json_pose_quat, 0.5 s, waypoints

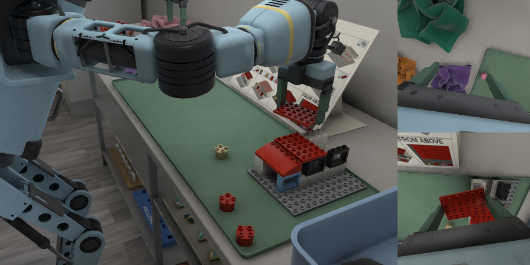R 561 -476 114, 0 0 -100, 27 -96 0, 95. L 564 241 162, 0 0 -100, 0 -100 0, 110. Base. Camera 21 -1059 490, 38 78 -50, 90 -44 0
{"right": {"position": [0.561, -0.476, 0.114], "rotation": [0.002, -0.991, -0.137, -0.001], "gripper": 0.095}, "left": {"position": [0.564, 0.241, 0.162], "rotation": [0.000, 1.000, 0.001, 0.000], "gripper": 0.110}, "base": [0.000, 0.000, 0.000]}

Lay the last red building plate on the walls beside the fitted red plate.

{"right": {"position": [0.580, -0.545, 0.102], "rotation": [-0.001, -1.000, -0.013, 0.001], "gripper": 0.085}}
